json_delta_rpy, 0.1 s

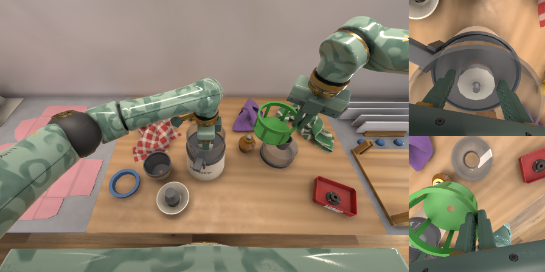R 425 -257 287, 0 0 -100, -53 -85 0, 6. L 451 -5 156, 0 0 -100, 100 0 0, 64. Base. Head 0 54. Camera 115 0 662, 58 0 -81, 0 -100 0

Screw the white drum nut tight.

{"right": {"grip": 0.00}, "left": {"position": {"x": 0.1, "y": 0.9, "z": -0.1}, "rotation": {"roll": 0.0, "pitch": 0.1, "yaw": 1.8}}}
